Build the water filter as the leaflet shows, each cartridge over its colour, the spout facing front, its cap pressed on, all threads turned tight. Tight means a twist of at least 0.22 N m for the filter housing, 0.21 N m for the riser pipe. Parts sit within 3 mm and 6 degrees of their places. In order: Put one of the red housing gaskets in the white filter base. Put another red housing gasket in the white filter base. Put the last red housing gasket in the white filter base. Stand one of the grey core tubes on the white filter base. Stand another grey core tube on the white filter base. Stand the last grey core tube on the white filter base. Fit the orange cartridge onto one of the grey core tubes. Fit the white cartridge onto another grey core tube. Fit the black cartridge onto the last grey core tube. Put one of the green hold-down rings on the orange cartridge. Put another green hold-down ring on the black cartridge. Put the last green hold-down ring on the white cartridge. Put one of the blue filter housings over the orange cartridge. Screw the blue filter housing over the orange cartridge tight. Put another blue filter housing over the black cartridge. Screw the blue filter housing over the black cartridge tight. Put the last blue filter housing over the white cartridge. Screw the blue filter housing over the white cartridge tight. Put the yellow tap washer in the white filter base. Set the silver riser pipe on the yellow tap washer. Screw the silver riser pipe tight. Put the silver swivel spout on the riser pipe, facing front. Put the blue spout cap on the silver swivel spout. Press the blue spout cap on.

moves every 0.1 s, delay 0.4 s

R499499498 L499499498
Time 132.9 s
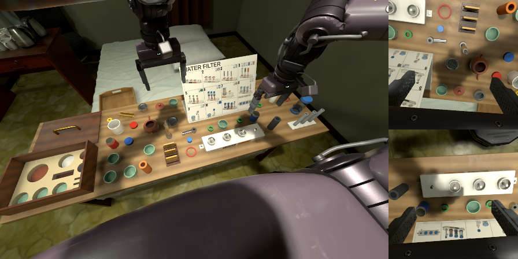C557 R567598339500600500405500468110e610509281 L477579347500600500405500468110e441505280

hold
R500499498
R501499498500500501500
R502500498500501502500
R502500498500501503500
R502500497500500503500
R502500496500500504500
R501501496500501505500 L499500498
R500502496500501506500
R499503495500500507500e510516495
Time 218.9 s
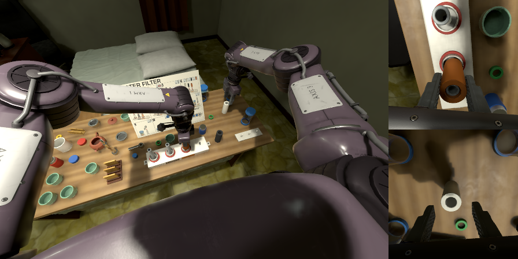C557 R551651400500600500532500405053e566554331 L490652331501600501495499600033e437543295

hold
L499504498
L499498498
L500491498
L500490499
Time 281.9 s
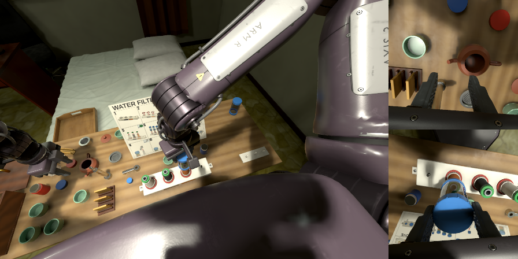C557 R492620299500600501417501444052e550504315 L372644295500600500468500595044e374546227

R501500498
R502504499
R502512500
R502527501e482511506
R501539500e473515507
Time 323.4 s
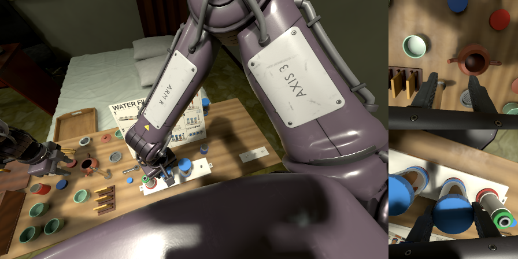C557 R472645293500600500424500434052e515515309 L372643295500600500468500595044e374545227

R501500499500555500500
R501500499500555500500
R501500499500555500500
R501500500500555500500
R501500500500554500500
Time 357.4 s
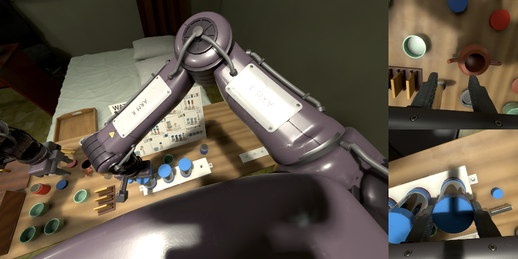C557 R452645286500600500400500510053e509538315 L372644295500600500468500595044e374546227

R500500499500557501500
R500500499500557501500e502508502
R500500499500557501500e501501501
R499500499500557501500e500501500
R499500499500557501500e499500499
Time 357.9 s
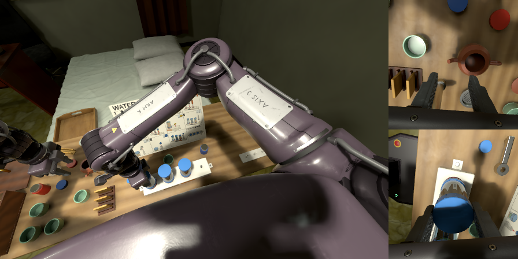C557 R452645286501600500461500592053e511548318 L372643295500600500468500595044e374546227

R500500500500557500500e500504500
R500500500501557500500e499501500
R500500500501557500500e499502500
R500500500501557500500e498499499
R500500500500557500500e498499498
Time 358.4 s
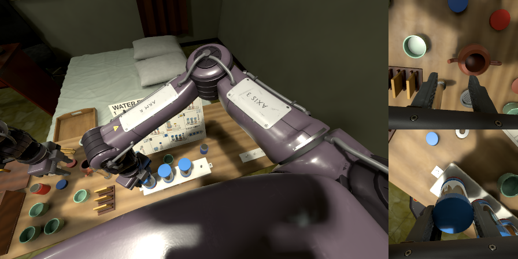C557 R452645286500600500563500578053e511549319 L371643295500600500468500595044e373546227

R500500500500557500500e499501499
R501500500500556500500e499499499
R501500500500556500500e499501499
R501500500500557500500e498502499 Le501497503
R501500500500557500500e499504499
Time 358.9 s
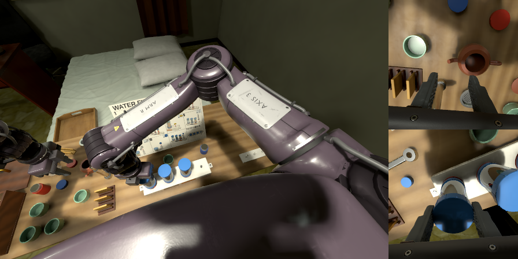C557 R452646286500600500598500482053e512550319 L372644295500600500468500595044e374546227

R501500500500557500500e498500498 Le500502503
R501500500500557500500e498500498 Le500503503
R501500499500556500500e498500499 Le500502501
R501500499500556500500
R501500499500553500500e501511501 Le500500502
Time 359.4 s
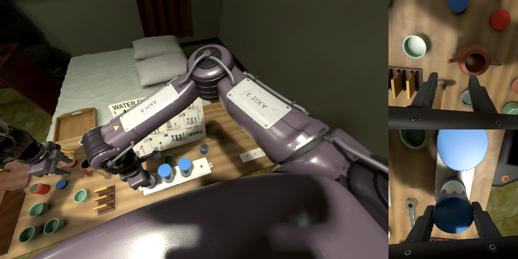C557 R452646286500600500531500405053e512549319 L372643295500600500468500595044e374545227

R501500499499533500500
R501500499499512500500
R501500499500502500500
hold
R501500499500499500510
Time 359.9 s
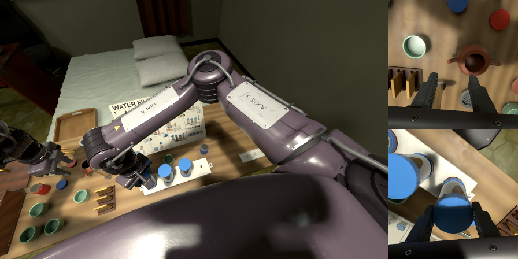C557 R452646286500600500436500423053e512552319 L372643295500600500468500595044e374546227

hold
hold
R501500499500500500500
R502499499500496500500
R502499499500476500500
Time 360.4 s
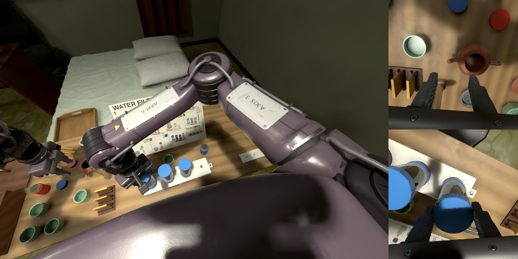C557 R451646286500600500433500426053e512552319 L372643295500600500468500595044e374546227

R502499500500455500500
R501499500500446500500e495482496
R501499499500444500500
R501499499500444500500
R501500499500443500500e494482493
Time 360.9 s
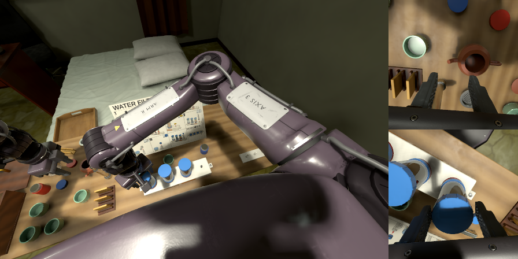C557 R452646286500600500454500411063e512550319 L372643295500600500468500595044e374546227

R502500499500443500500
R502499500500444501500e494481491
R501499500500444501500e496488494
R501499499500444500500e498495497
R502499499500444500500e498500498
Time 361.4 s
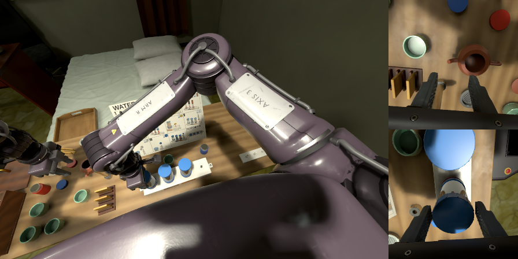C557 R452646286500600500555500417063e509540315 L372644295500600500468500595044e374546227

R501499500500443500500e499503500
R501499500500444500500e499503500
R502500499500444500500e499500499
R502500499500443500500e500500500
R501499499500443500500e500503501
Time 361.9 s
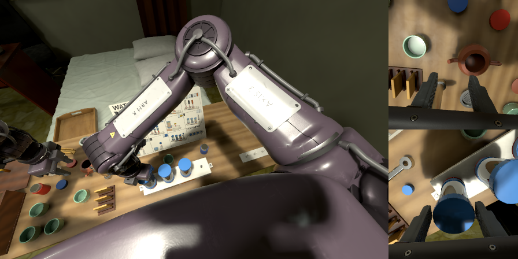C557 R452646286500600500600500509063e508536314 L372643295500600500468500595044e374546227

R501499500500444501500e500500500
R501499500500444501500e500500500
R501499499500444500500e499503500
R501499499500444500500e498499498
R502500499500443500500e498499498
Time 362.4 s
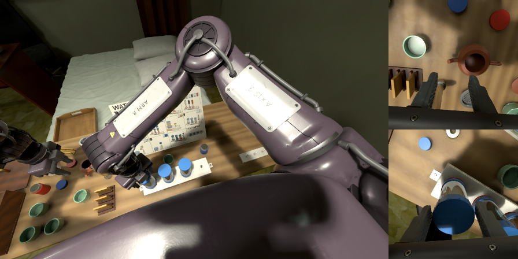C557 R452645286500600500540500592063e508536314 L372643295500600500468500595044e374546227

R501500499500443500500e499502500
R501499499500444500500e499502500
R501499500500444500500e499499499
R502499500500443500500e500500500
R501499499500444500500e498498498
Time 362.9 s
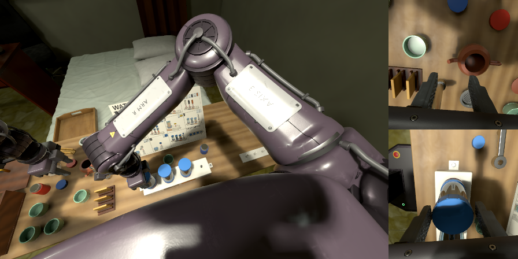C557 R452646286500600500438500579063e508536314 L372643295500600500468500595044e374546227

R501500499500444500500
R501500499500447501487
R502499499500467500500
R501499500500489500500
hold
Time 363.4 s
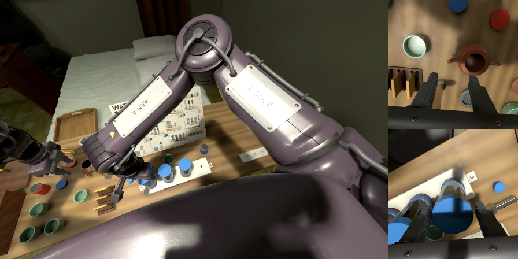C557 R451646286500600500401500484063e507534312 L372643295500600500468500595044e374546227

R500500499500504501500
R500500499500524501500
R500500499500546500496
R500500499500555501500
R500500499500557501500
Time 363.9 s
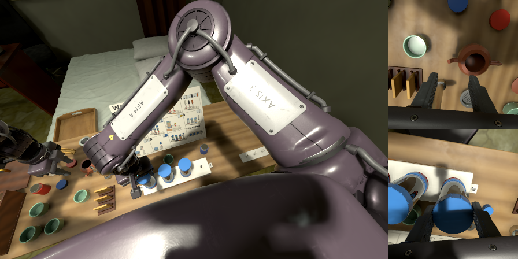C557 R452646286500600500415500447052e506531311 L372643295500600500468500595044e374546227

R500500499500558501500
R500500499500558501500
R500500499500557501500
R500500499500557501500
R500500499500558501500
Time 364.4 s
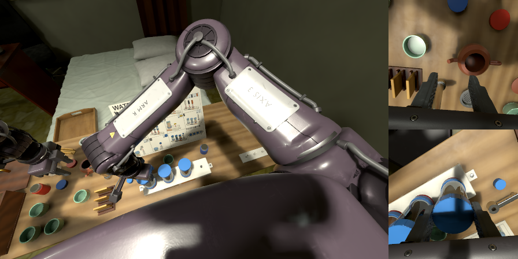C557 R452646286501600501405500531052e509540316 L372643295500600500468500595044e374546227

R500500499500558501500e503511503
R500500499500557501500e502505502
R500500499500557501500e501501501
R500500499501558501500e499499499
R500500499501557501500e499499500
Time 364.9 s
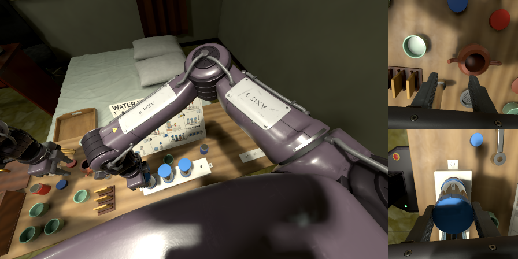C557 R452646286501600500483500598052e511549318 L372643295500600500468500595044e374546227

R500500499501557500500e498500499
R500500499500557500500e499502499
R500500499500556500500e499501499
R500500499500556500500e499502499 Le500499502
R500500499500557500500e499501499
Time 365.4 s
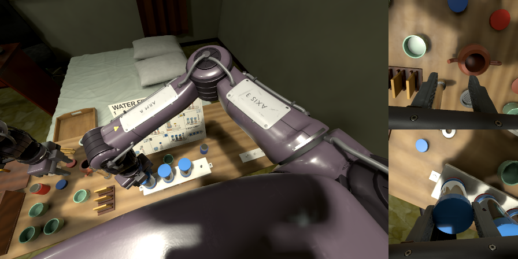C557 R452646286500600500579500562052e511550319 L372644295500600500468500595044e374546227

R500500499500557500500e498501499 Le500503502
R500500499500557500500e499501499
R500500499500557500500e499500498 Le500496503
R500500499500556500500e499502500
R500500499500556500500e498499499
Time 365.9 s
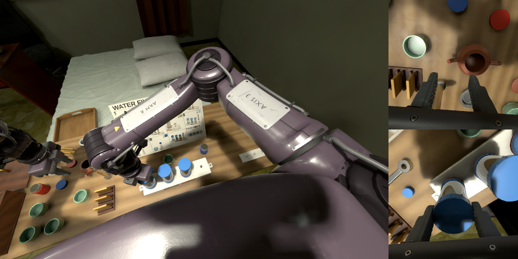C557 R451645286500600500592500460052e511549319 L371643295500600500468500595044e373546227

R500500499500557500500e499503500
R500500499500557500500e499501500
R500500499500557500500e499504500
R500500499500553500500
R500500499500533500500
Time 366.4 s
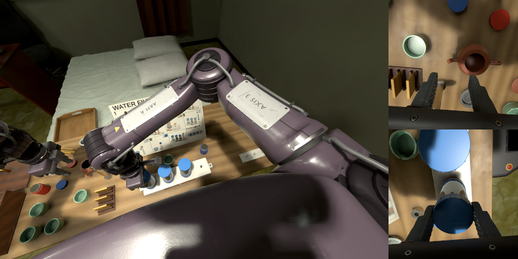C557 R451647286500600500509500400052e511551319 L372644295500600500468500595044e373546227

hold
hold
R500500499500500500500
hold
R500500499500500500511
